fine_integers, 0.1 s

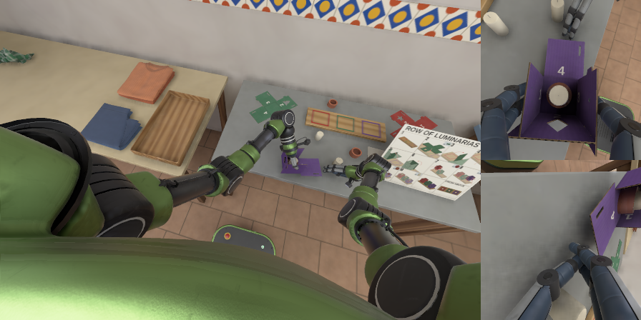R 583 -345 11, 16 69 -71, 16 69 70, 0, tips 0 27 138, 12 21 154, -12 24 156. L 552 -133 126, 11 -42 -90, -97 -25 0, 86, tips 0 52 145, 12 -52 147, -12 -52 147. Base. Camera 95 15 908, 43 12 -90, 27 -96 0
58257,-34518,1051,3298,28064,11559,0,0,2668,13809,1151,2080,15417,-1152,2438,15552,55227,-13333,12568,22296,-17234,5133,8626,0,5173,14510,1152,-5156,14672,-1151,-5170,14687,0,0,0

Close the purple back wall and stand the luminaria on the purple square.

58234,-34281,1088,3280,28067,11559,0,0,3333,13319,1151,1708,15315,-1151,1744,15483,55217,-13317,12606,22295,-17235,5136,7134,0,3875,14494,1151,-4120,14677,-1152,-4129,14695,-3,-2,1
